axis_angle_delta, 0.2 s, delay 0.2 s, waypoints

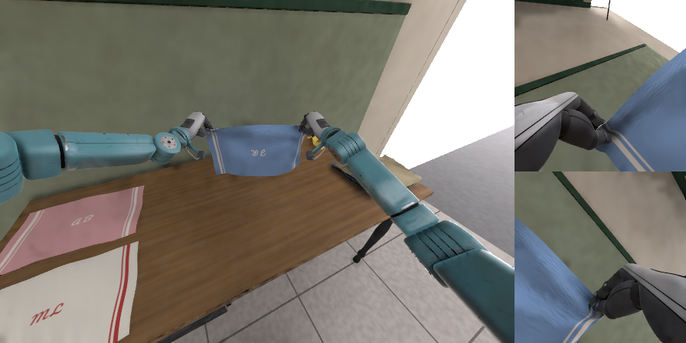R 749 -172 1093, 74 20 -64, 62 17 77, 0, tips 12 47 123, 22 49 125, 5 56 126. L 747 184 1093, 74 -19 -64, -62 16 -77, 0, tips 15 -39 125, 22 -51 126, 5 -47 125. Base. Head 0 40. Camera 148 1 1388, 77 0 -64, 0 -100 0

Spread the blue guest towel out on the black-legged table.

right position: 0.0 -0.2 0.0; rotation: -0.75 0.25 -0.62 0.5; thumb: 0.9 3.2 -2.0; index: -0.4 -2.5 -1.4; middle: 0.0 -1.2 -0.7
left position: 0.0 0.0 -0.1; rotation: 0.26 0.54 -0.80 0.1; thumb: 0.5 -4.0 -2.3; index: -0.4 2.8 -1.5; middle: 0.0 1.2 -0.8
base: -0.3 1.1 -0.8
